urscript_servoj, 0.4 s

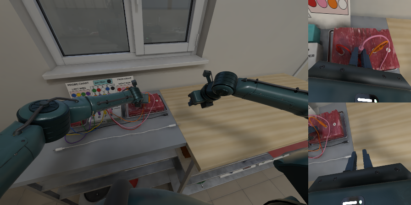R joints 70 74 -70 124 59 -71 52, 477 -309 168, 57 0 -82, 0 -100 0, 19. L joints 84 -5 -109 49 56 -43 63, 678 -76 73, 68 -18 -71, -26 -97 0, 11. Torso joints 376. Base. Head -14 39. Camera 111 -21 516, 76 -19 -63, -25 -97 0
servoj([1.2236, 1.2977, -1.2287, 2.1680, 1.0322, -1.2377, 0.9162]) # right
rq_move(211) # right
servoj([1.4598, -0.0916, -1.9033, 0.8588, 0.9763, -0.7430, 1.1032]) # left
rq_move(230) # left
set_torso([0.376])
set_base([0.000, 0.000, 0.0000])
set_head([-0.2489, 0.6793])

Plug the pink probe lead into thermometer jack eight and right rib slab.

servoj([1.2241, 1.2971, -1.2284, 2.1669, 1.0334, -1.2383, 0.9152]) # right
servoj([1.4591, -0.0912, -1.8994, 0.8572, 0.9866, -0.7463, 1.0919]) # left
rq_move(255) # left
set_base([0.000, 0.000, -0.0002])
